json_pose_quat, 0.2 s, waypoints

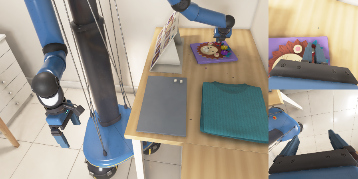R 430 -302 176, 9 4 -99, 76 -64 5, 94. L 141 757 59, -45 38 -81, 64 76 0, 14. Base. Camera 977 -297 794, -67 33 -67, 50 86 -8
{"right": {"position": [0.430, -0.302, 0.176], "rotation": [0.003, 0.905, 0.423, 0.050], "gripper": 0.094}, "left": {"position": [0.141, 0.757, 0.059], "rotation": [0.291, -0.325, -0.893, -0.108], "gripper": 0.014}, "base": [0.000, 0.000, 0.000]}

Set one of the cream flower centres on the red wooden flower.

{"right": {"position": [0.430, -0.301, 0.176]}, "left": {"position": [0.141, 0.757, 0.056], "rotation": [0.290, -0.326, -0.894, -0.107], "gripper": 0.024}}
